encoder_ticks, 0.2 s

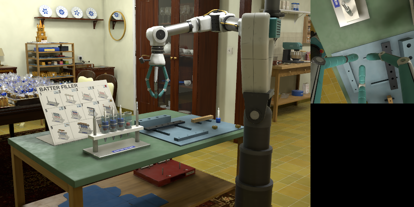R joints 104 49 -111 98 -83 77 -64, 518 -199 225, 2 1 -100, 35 -94 0, 21, tips 0 -17 200, 15 8 199, -15 8 199. Torso joints 460. Base. Camera -200 1322 507, 42 -89 -19, -90 -43 0
3237,2604,780,3159,1104,2927,1321,21,0,-17,200,15,8,199,-15,8,199,460,0,0,2048

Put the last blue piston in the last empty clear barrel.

3241,2725,767,3213,1075,2937,1261,21,0,-17,200,15,8,199,-14,8,199,460,0,0,2048
